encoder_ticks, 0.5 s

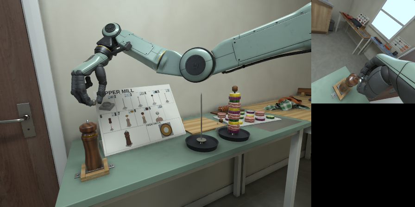R joints 2 68 53 36 -103 -57, 809 100 251, 0 0 -100, 36 93 0, 16, tips 20 37 148, 31 72 150, 8 73 149, -14 51 67. Torso joints 589. Base. Camera 404 488 325, 40 -90 -19, -92 -39 -6
2067,2816,2646,2452,871,1400,16,20,37,148,31,72,150,8,73,149,-14,51,67,589,0,0,2048

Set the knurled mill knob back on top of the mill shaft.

2039,2830,2555,2462,906,1312,2,21,48,145,29,66,148,8,67,147,-14,51,67,589,0,0,2048
